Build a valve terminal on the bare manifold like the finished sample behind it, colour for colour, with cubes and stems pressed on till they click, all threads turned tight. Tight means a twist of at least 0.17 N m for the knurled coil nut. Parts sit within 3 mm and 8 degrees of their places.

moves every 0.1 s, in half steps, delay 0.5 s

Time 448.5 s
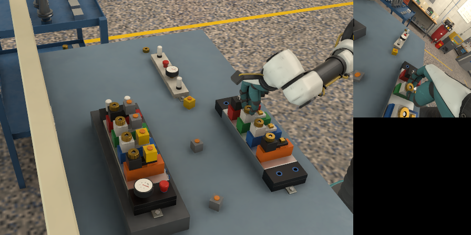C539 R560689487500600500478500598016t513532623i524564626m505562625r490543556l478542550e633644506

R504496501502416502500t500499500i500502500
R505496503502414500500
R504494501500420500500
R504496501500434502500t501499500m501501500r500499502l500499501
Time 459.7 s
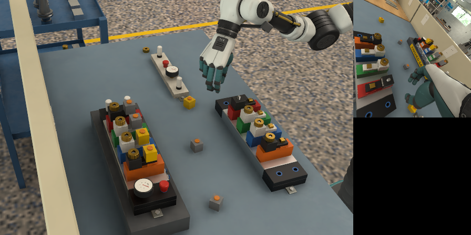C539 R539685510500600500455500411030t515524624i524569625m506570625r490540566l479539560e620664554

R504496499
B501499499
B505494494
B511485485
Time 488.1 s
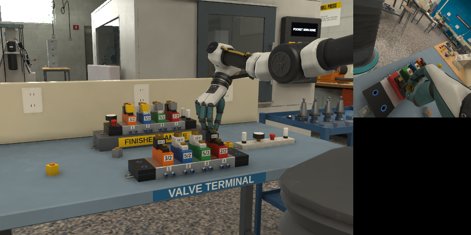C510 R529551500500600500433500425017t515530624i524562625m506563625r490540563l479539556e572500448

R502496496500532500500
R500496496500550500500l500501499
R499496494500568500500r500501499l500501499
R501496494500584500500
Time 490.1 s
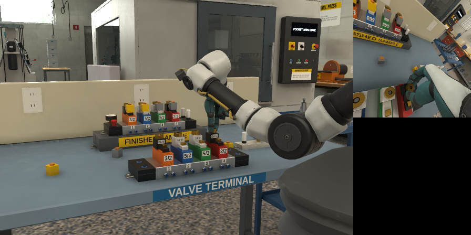C510 R529552500499600500535501594017t515531624i525563626m506564625r490543556l478542550e564538416

R500494496500554500500i498491497
R502494496500532500500
R501494494500512500500
hold
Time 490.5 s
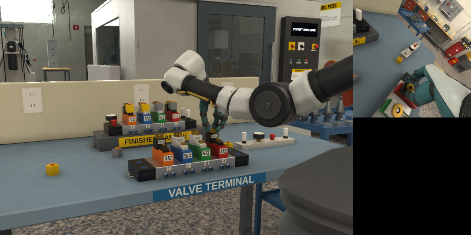C510 R528552500500600500586500551017t516531624i525563626m506564625r490543556l478542550e555522423

hold
R500494496500494502500t500510497i498494498m500496498
R500494496500486502500t500503499i499498499m500499499
R499494494500468500500t500499500i500501500m500501500
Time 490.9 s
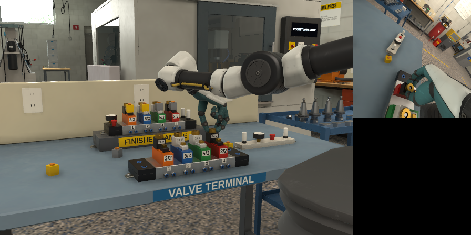C510 R528552500501600500598499522017t516531624i525562626m506563625r490543556l478542550e551505429

R499496494500450500500t500497500i500503500m500503500
R501496494502440500500t500495500i500504500m500504500
R502496496502428500500
R502498498500412500500t500498500
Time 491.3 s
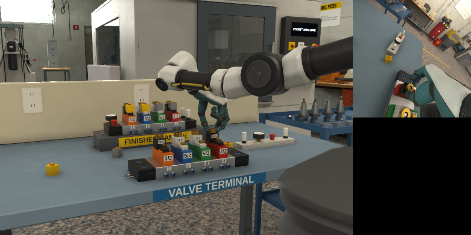C510 R528552500500600500597500523017t516531624i525563626m506563625r490543556l478542550e551506429

R502498498500402498500i500502500r500499501l500499501
R502498498502394500500r500499502l501497503
R502496496502392500500t499499500i499500499r500498506l500499504
R502496496502392500500r500499504l500499503
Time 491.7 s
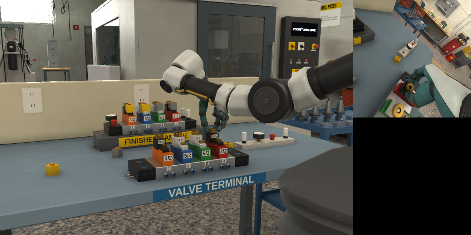C510 R528551500500600500582500557025t516527624i525568626m506567625r490543556l478542550e554520424

R502496498500390500500l500499505
R502496498500392500500r500498503l501499504
R502496498500392500500r500498503l501500504
R500496498500392500500i500500501r500499503
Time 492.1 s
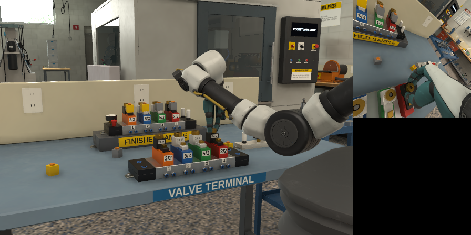C510 R528552500500600500535501594028t516526624i525569626m506568625r490542557l478540552e562536417

R502496498500392500500
R502496496498392500500r500501501
R502496498498390500500r500501501
R500496498498390500500r500501501
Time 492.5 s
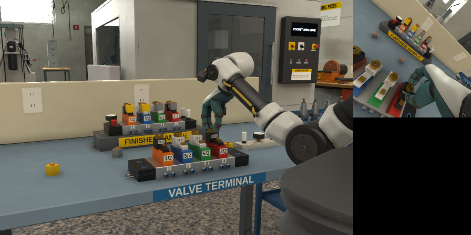C510 R529552500500600500451500587028t515525624i524569625m506568625r490540563l479539558e575543419

R502494498498398500500
R502494498498412500500
R502494498500422500500
R500496498500434500500
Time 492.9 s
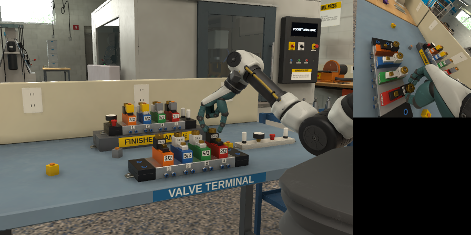C510 R529552500501600501404501528028t515525624i524569626m506568625r490540565l479539560e587539432

R500494498500452500500
R500496496500466500500
R502496496500470500500
R502496496500472500500
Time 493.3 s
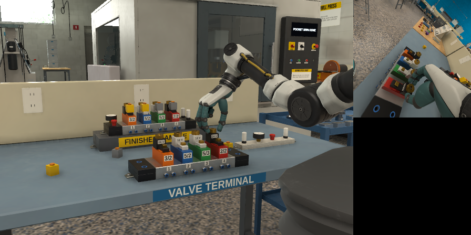C510 R529552500501600500408501461028t515525624i524569626m506568625r490540566l479539560e583524442

R501494494502482500500
hold
hold
hold
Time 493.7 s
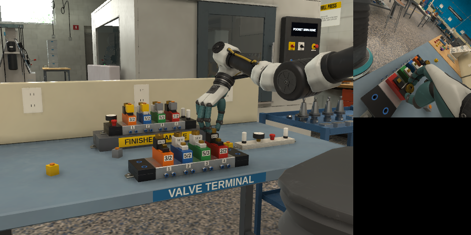C510 R529552500500600500426500433028t515525624i524569626m506568625r490540566l479539560e575510447

hold
hold
Rt500504501i500494500m500496501
hold
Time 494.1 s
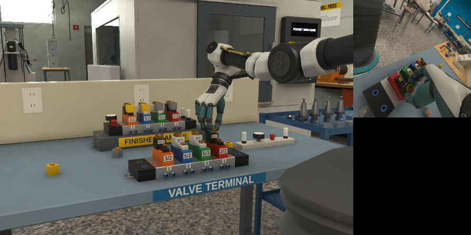C510 R529552500500600500434500425028t515525624i524569626m506568625r490540566l479539560e572499448

Rt500505500i500494499m500495500
Rt500502499m500499499
R500496496t500507498i500496499m500497499r500500499l500500499
Rt501512497i499494499m500495498r500500497l500500497
Rt501514496i499493498m500493498l501500497
R501494494i499492497r500500497
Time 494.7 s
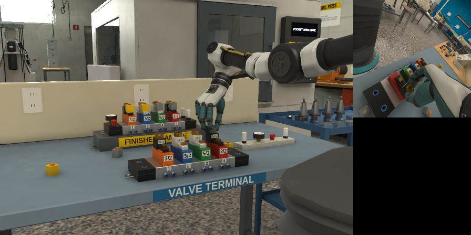C510 R529552500500600500434500425022t515528625i524564626m506565626r490540566l479539560e572500448

R502494496500504500500t500514496i498491497r500500497l501501498
R502494496500514500500l500500498
R501494494500522500500r500500497l500500498
R501496494500526502500m500494497l500500498
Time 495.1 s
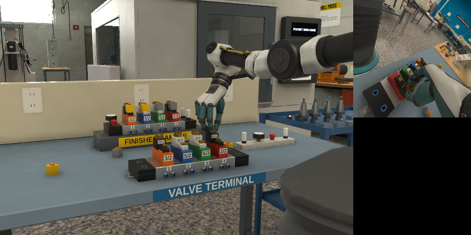C510 R529552500500600500434500425018t516530624i524563626m506564625r490540564l479539558e571497448

R501496494500526502500t502514496i499492498r499501497l500501498
R499494494500526500500
R500494496500532500500
R500496496500550500500t504514496r500501498l500501498
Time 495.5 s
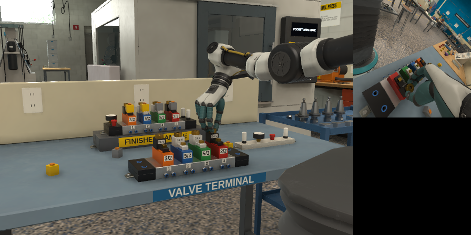C510 R529552500501600500431500428017t515531624i524562625m506563625r491540561l479540555e573502448

R499496494502570500500
R501494494500582500500
R501496494500596500500r500502499
R499496494500606500500
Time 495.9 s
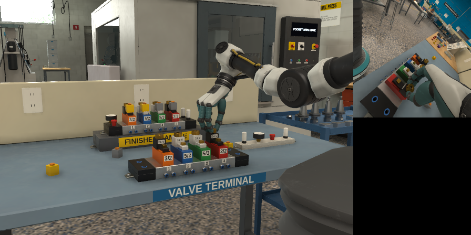C510 R529552500500600500420500440017t514531624i524562625m506563625r490541558l479540553e578515446

R499496494500612500500
R499496494500614500500
R500496496500614500500
R500494496502614498500t505513496i498491497m499492497
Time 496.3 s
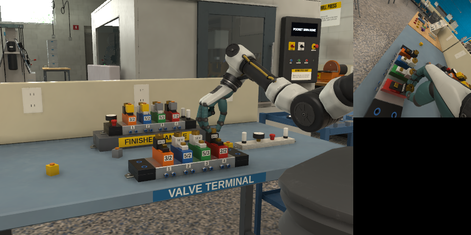C510 R529552500500600500401500484017t514531624i524561626m506564625r490542556l478541551e586529440

R500496496500614498500
R500496496500614498500
R500494496500612496500
R497494494500614496500
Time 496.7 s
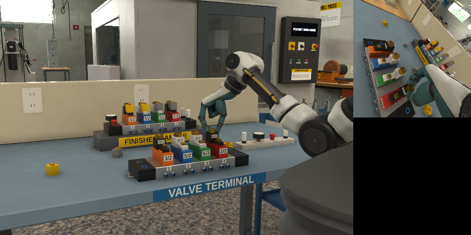C510 R529552500499600499418500557017t514531624i524562626m506564625r490543555l478541551e585542428

R498494496500614496500
R500494496500610498500
R500494496500598498500
R500494496500588498500
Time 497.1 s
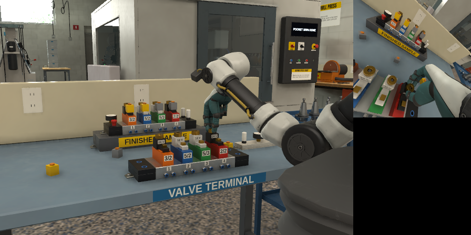C510 R529552500498600500485500599017t516531624i524563626m506564625r490543555l478541551e571542417

R500494496500576498500m500494498
R500494496500566500500
R500494496500552500500
R501494494500532500500
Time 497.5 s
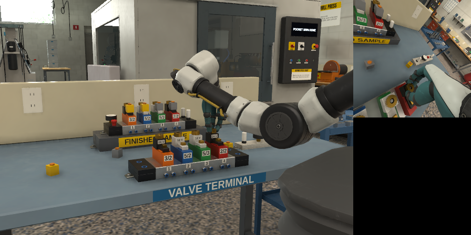C510 R528552500499600500561501580017t516531624i524563626m505563625r490543555l478541551e559531419

hold
Rt501513496i498490496
hold
hold
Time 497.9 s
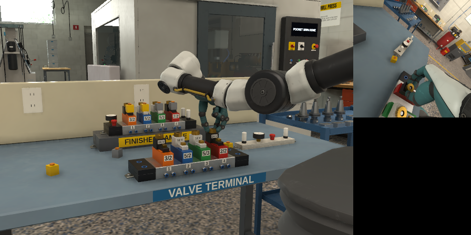C510 R528552500500600500594500535017t516531624i524563626m506563625r490543555l478541551e553513427

R499494494500494500500t500506498i499495499m500497499
R499494494500486500500t501500500i500500501m500499500
R499494494500466500500t500498500i500502500m500502500
R500496496500448500500t500496500i500504500m500504500
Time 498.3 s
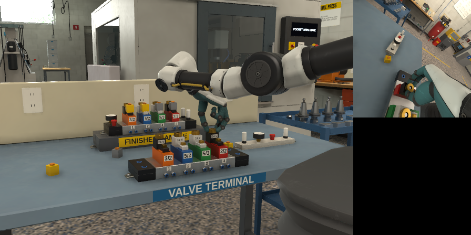C510 R528552500500600500598500521017t517531624i524563626m506563625r490543555l478541551e551506429

R502496496500440500500t499496500i500503499m500505500
R502496496500428500500
R502498496500414500500i500502500m500501500
R502498496502402500500t499499500r500499502l501498503
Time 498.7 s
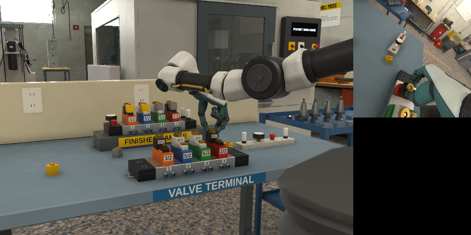C510 R528552500500600500596500528019t518530624i524564626m505563625r490543555l478541551e552508429

R502496498502396500500i499501500m501500500r500498506l500498505
R502496498500392500500t499499500r500496506l500499504
R502496498500392500500r500499506l500500505
R502496496502392500500r500500504
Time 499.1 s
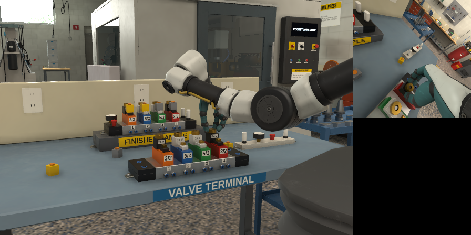C510 R528551500500600500578500563027t517526624i524568625m505568625r490543555l478541551e556524422

R502496496502390500500t499500500r500501503l501499503
R502496498500390500500r500500502l501500501
R500496498500390500500l500500501
R500498498498392500500
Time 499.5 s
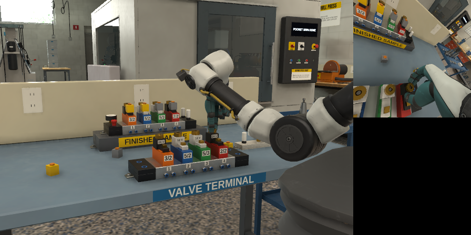C510 R529552500500600499517501599028t516525624i524569626m506568625r490541561l478539555e565539416

R502496498498392500500
R502496498498392500500
R502496498498390500500
R502496498498398500500
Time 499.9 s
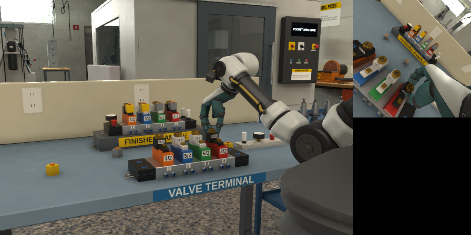C510 R529552500500600501435500576029t515525624i524569626m506568625r490540565l479539559e579543422

R502494498498412502500
R500494498500420500500
R500494498500434500500
R500494496500452500500
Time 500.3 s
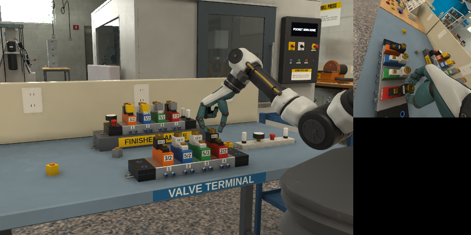C510 R529552500501600501400501508029t515525624i524569626m506568625r490540566l478539559e588536435

R502496496500466500500
R502496496502472500500
R502496496502474500500
R499496494500482500500
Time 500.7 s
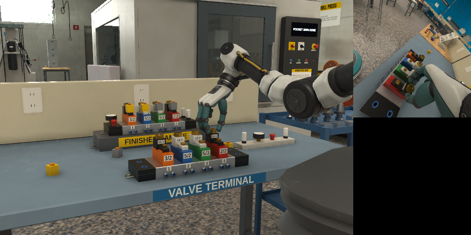C510 R529552500500600500414500449029t515525624i524569626m506568625r490540566l478539559e581520444

R499494494
hold
hold
hold
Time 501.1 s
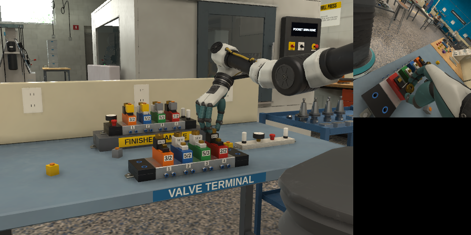C510 R529552500500600500430500429029t515525624i524569626m506568625r490540566l478539559e574507447

hold
Rt500505500i500494500m500495500
hold
Ri500494500m500495500
Rt500501500i500499500m500499500
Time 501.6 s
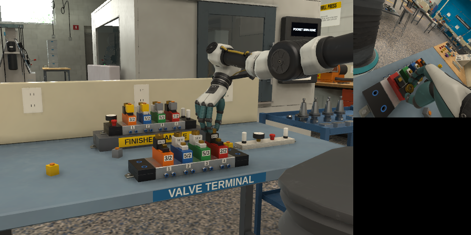C510 R529552500500600500434500425029t515525624i524569626m506568625r490540566l478539559e571498448

Rt500506499i500497499m500497499r500500499l501500499
Rt501512497i499495498m500495497r500500497l501500497
R502498496500504500500t501514496i499494498m499493497
R502496496500514500500r500500497l501500497
R501496494502524500500t500509498m500494499r500500497
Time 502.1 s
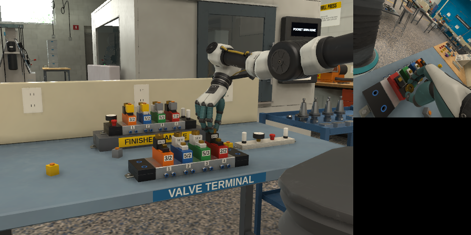C510 R529552500500600500434500425021t515528624i524564626m506564626r490540566l478539559e571498448

R501496494502526500500m500495499l500500498
R501496494500526500500t502510497r500500497l500500498
R502496496500526500500t503512497i499495499m500494498l500500498
R502496496500534500500t503513496m500494497r500501497l500501498
R502496496500552500500i499494498m500493497l500501498
